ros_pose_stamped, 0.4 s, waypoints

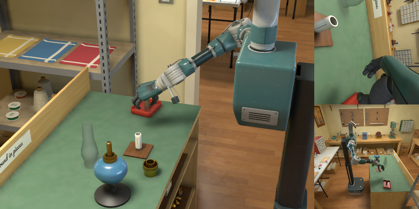R 534 -354 132, 28 -46 -84, 85 52 0, 42, tips 15 18 124, 24 75 125, 7 75 125, -10 40 66, -22 39 59. Base. Camera -16 1262 1084, 26 -83 -49, -96 -29 -1
pose: {position: {x: 0.5338, y: -0.3543, z: 0.1317}, orientation: {x: 0.470, y: 0.836, z: -0.138, w: 0.246}}
gripper: {position: 0.0419}
thumb: {thumb_x: 0.0152, thumb_y: 0.0182, thumb_z: 0.1242}
index: {index_x: 0.0237, index_y: 0.0748, index_z: 0.1252}
middle: {middle_x: 0.0065, middle_y: 0.0754, middle_z: 0.1248}
ring: {ring_x: -0.0100, ring_y: 0.0398, ring_z: 0.0657}
little: {little_x: -0.0215, little_y: 0.0391, little_z: 0.0593}
base: {forward: 0.0000, left: 0.0000, turn_left: 0.000}

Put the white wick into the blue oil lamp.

pose: {position: {x: 0.4865, y: -0.1983, z: 0.1367}, orientation: {x: 0.340, y: 0.896, z: -0.103, w: 0.268}}
gripper: {position: 0.0416}
thumb: {thumb_x: 0.0154, thumb_y: 0.0180, thumb_z: 0.1242}
index: {index_x: 0.0237, index_y: 0.0749, index_z: 0.1252}
middle: {middle_x: 0.0065, middle_y: 0.0755, middle_z: 0.1248}
ring: {ring_x: -0.0100, ring_y: 0.0397, ring_z: 0.0655}
little: {little_x: -0.0208, little_y: 0.0393, little_z: 0.0590}
base: {forward: -0.0001, left: -0.0002, turn_left: 0.000}
